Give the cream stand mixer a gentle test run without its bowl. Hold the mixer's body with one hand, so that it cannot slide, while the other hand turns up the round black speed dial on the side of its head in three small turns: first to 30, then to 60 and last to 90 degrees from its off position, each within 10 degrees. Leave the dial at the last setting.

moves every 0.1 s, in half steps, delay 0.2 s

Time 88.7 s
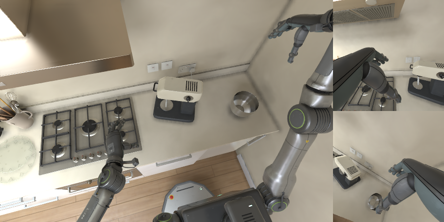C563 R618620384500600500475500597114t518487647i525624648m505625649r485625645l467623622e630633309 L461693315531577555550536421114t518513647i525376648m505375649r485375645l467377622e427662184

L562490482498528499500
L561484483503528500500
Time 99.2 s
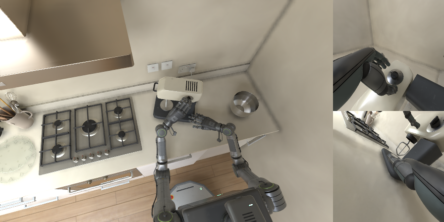C563 R574821373471594517419466548034t566623589i532667620m505683621r479673616l453645604e644826292 L538752390542512590449585513067t518487648i525402649m505402649r485401645l467399630e501815279

R493524496 L512502523t500496500i500505500m500505500r500505500l500505500
R497520497 L509502518t500496500i500505500m500505500r500505500l500505500
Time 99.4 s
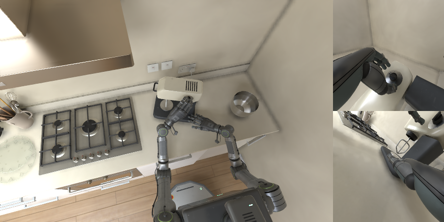C563 R573824372471594519422466552034t566623589i532667620m505683621r479673616l453645604e641828289 L540752391543512590448585513060t518484648i525406649m505406649r485404645l467403630e503814280

R500518497 L508500515t500496500i500505500m500505500r500505500l500505500
R500518497 L505498509t500496500i500505500m500505500r500505500l500505500
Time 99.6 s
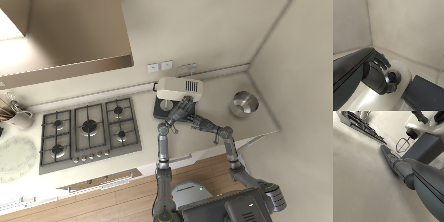C563 R573826372471594520423465553034t566623589i532667620m505683621r479673616l453645604e639829286 L541752393543512590448585513054t518481648i525409649m505409649r485408645l467406630e503813282

R500518497 L503498505t500496500i500505500m500505500r500505500l500505500
L502500501t500495500i500505500m500505500r500505500l500505500
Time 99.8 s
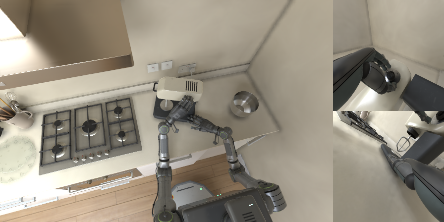C563 R572828372471594520423465553034t566623589i532667620m505683621r479673616l453645604e639830285 L542753395543512590448585513049t518479648i525412649m505412649r485411645l467409630e504813283

R500506497 Lt500495500i500505500m500505500r500505500l500505500
Lt500495500i500505500m500505500r500505500l500505500
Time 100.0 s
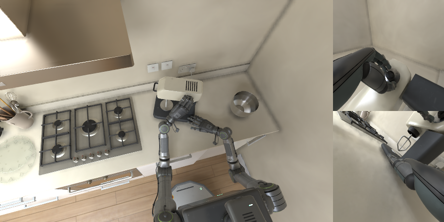C563 R572830372471594520423465553034t566623589i532667620m505683621r479673616l453645604e639830284 L543753396543512590448585513043t518477648i525415649m505415649r485414645l467413630e504812283

Lt499495500i500505500m500505500r500505500l500505500
R498500499m500498502 Lt499495500i500505500m500505500r500505500l500505500
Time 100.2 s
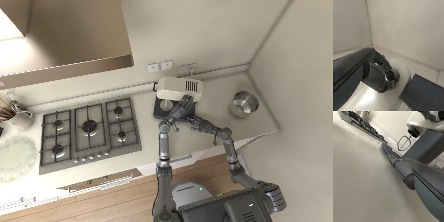C563 R573830372471594520423465553034t566623589i532667620m505684620r479673615l453645604e639830283 L543753396543512590448585513037t518474648i525419649m505419649r485417645l467416630e504812283

Rm500498503r500499501 Lt500495500i500501500m500505500r500505500l500505500
Rm501497503 L498498499t500494500m500500499r500505500l500505500
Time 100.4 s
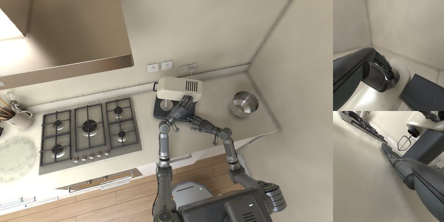C563 R573830372471593520423465553034t566623589i532667620m505684620r479673615l453645604e639830283 L543753396543512590448585513031t518471648i525421649m505422649r485420645l467419630e504812283

Lt500494500i500499500r500505500l500505500
Lt500499499i500502499m500502499r500504500
